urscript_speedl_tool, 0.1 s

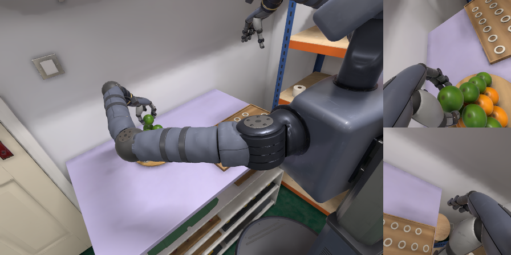R 219 253 845, 0 100 0, -38 0 92, 96, tips 15 -12 123, 21 106 124, 4 106 125, -13 107 122, -28 104 102. L -264 517 751, 0 100 0, -62 0 -79, 42, tips 15 -19 124, 23 -77 125, 6 -76 125, -10 -43 56, -22 -42 51. Base. Camera 706, -7 62 78, 99 11 0

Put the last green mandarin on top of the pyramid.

speedl(in_tool([0.000, 0.000, 0.000, 0.00, 0.00, 0.00]), a=5) # right
rq_move(0) # right
set_thumb([0.000, 0.000, 0.000]) # right
set_index([0.000, 0.000, 0.000]) # right
set_middle([0.000, 0.000, 0.000]) # right
set_ring([0.000, 0.000, 0.000]) # right
set_little([0.000, 0.000, 0.000]) # right
speedl(in_tool([0.002, 0.002, 0.061, 0.00, 0.00, 0.00]), a=5) # left
rq_move(182) # left
set_thumb([-0.010, 0.014, 0.006]) # left
set_index([0.004, -0.016, 0.005]) # left
set_middle([0.000, -0.012, 0.000]) # left
set_ring([0.000, 0.000, 0.000]) # left
set_little([0.000, 0.000, 0.000]) # left
set_base([0.000, 0.000, 0.00])
